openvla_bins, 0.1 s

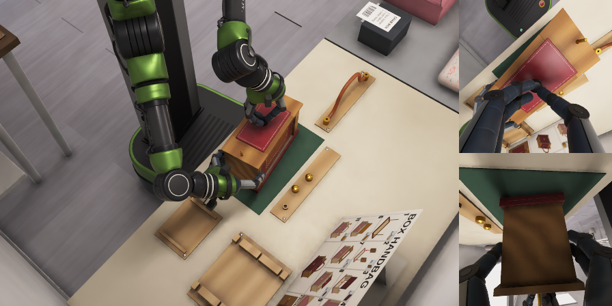R 32 35 1329, 45 -31 84, -85 -44 29, 96, tips 0 -56 146, 12 56 147, -12 56 147. L 87 -89 1286, 3 50 86, 99 -12 4, 4, tips 0 11 146, 12 -9 146, -12 -10 146. Base. Camera 2039, -4 -50 -86

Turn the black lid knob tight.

128 128 128 128 128 128 162 128 131 128 128 126 128 128 126 128 128 128 128 130 150 165 9 128 128 128 128 128 128 128 128 128 128 128 128
